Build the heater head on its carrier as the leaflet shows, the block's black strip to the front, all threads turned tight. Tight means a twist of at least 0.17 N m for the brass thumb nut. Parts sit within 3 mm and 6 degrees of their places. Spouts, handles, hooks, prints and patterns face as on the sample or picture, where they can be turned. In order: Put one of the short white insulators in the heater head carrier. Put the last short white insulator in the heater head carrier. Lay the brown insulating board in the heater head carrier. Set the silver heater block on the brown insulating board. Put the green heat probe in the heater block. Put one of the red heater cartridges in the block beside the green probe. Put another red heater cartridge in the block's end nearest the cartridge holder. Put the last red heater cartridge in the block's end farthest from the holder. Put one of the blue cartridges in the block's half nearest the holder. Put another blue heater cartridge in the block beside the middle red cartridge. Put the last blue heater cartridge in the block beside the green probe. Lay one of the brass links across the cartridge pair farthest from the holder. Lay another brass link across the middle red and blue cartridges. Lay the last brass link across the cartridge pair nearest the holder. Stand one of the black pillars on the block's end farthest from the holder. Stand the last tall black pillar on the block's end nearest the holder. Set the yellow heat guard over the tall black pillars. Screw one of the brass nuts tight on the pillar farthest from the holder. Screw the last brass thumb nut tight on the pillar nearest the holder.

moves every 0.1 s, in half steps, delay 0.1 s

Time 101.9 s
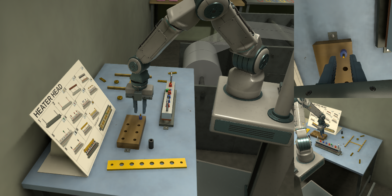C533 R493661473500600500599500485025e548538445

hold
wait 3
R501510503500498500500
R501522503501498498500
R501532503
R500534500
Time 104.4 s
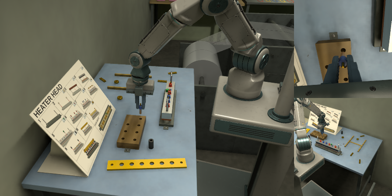C533 R494653474499600501599501486014e551535446

R548424560501510498500
R559448576501512498500
R565472585500514500500
R569486591500514500500
R571498592500514500500
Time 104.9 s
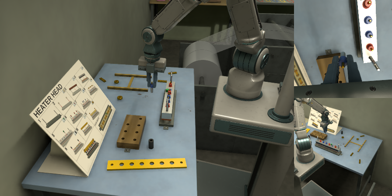C533 R506638489499600500597501477014e565522455

R570506589501516498500
R568514589501516498500
R565524585501514498500e486498537
R555542570502510501500
R538554549502508501500
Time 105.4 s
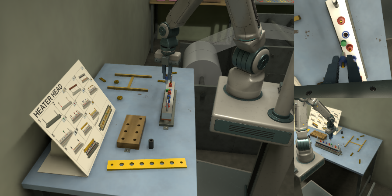C533 R526641515500600500593500463014e566517468

R519548526
R507532509
R502514501
R501504498
hold
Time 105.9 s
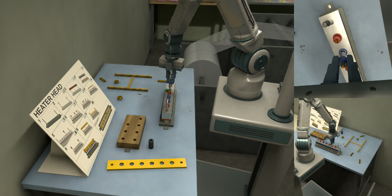C533 R530650519500600500592501461014e558521474

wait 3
R498506499
R498512499499500497500
R498516499
R500520500
R502526501
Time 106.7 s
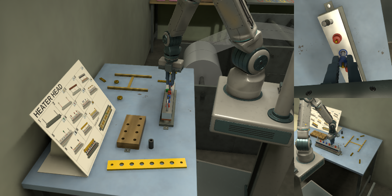C533 R530652519501600500592499461014e556522474

R500534500
R500528500
R500518500
hold
R500502500
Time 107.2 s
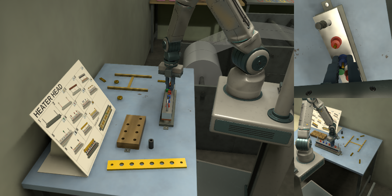C533 R530659519501600500592499460014e550526477

hold
hold
R500500500500502500510
R500500500500502500508
R500500500500500500500
hold
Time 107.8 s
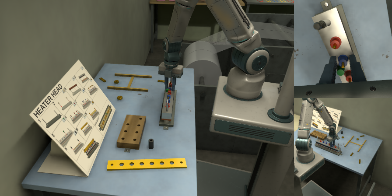C533 R530659519501600500592499460022e550526477

R500496500
R499482502
R499460502501500503500
R499430506501502503500
R503410519500506500500
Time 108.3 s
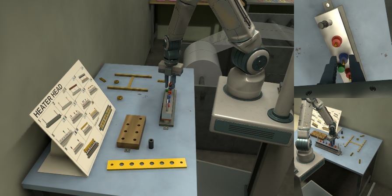C533 R530655519500600500592500460022e554523476

R506418546501516498500e543476491
R510440576501526498500e511492509
R512472599500534500500e474512530
R516498609500536500500
R516518609500536500500
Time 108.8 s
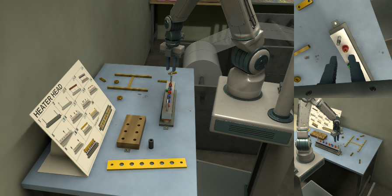C533 R532638533500600500584500445022e561519476

R514528609500536500500
R515534607500536500500
R515534607500536500500
R515534605500536500500
R515534605502536501500
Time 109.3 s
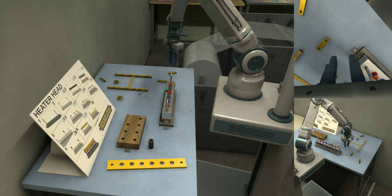C533 R536644559500600500564500423022e545530494

R514540604502536501500e459564580
R514544602502534501500e463570580
R513554595500532500500
R513564586500530500500
R509572565502522501500
